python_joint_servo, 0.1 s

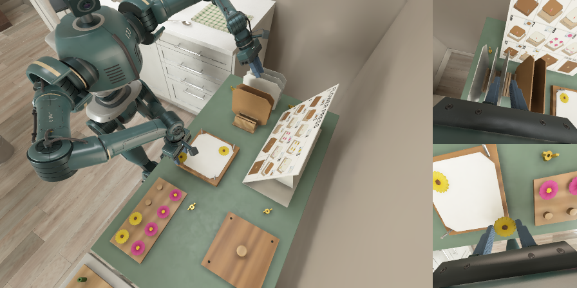R joints 104 39 -114 109 -84 73 -113, 427 -158 935, -1 0 -100, -1 -100 0, 45. L joints 106 61 -102 107 73 -64 48, 556 284 1050, 57 -3 -82, -6 -100 0, 22. Torso joints 404. Base. Camera 739 -449 1680, -25 46 -85, 89 46 -1
right.servo_j([1.818, 0.686, -1.993, 1.901, -1.463, 1.269, -1.977])
right.gripper.move(0.045)
left.servo_j([1.846, 1.066, -1.781, 1.873, 1.266, -1.125, 0.837])
left.gripper.move(0.022)
torso.move(0.404)
base.move(0.000, 0.000, 0.000)

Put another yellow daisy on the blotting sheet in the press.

right.servo_j([1.786, 0.534, -1.949, 1.817, -1.446, 1.269, -1.888])
right.gripper.move(0.041)
left.servo_j([1.846, 1.067, -1.780, 1.873, 1.268, -1.124, 0.836])
